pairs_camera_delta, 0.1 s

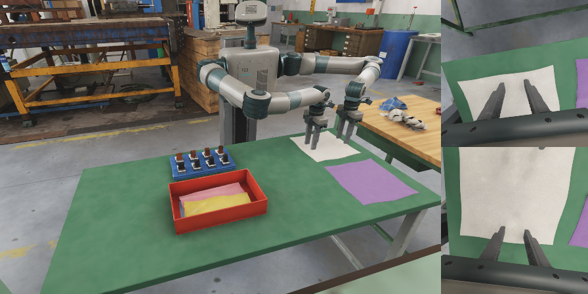R 449 -13 1221, 3 86 51, 25 49 -84, 45. L 631 -44 1261, 3 86 51, 25 49 -84, 46. Base. Camera 653, -3 -86 -51

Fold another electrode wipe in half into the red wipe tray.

R: position x=+0 y=+7 z=+4 rotation rx=+0.1 ry=-0.1 rz=+0.1 | L: position x=+0 y=+7 z=+4 rotation rx=-0.1 ry=+0.0 rz=+0.0 | base forward=+0 left=+0 turn_left=+0.0
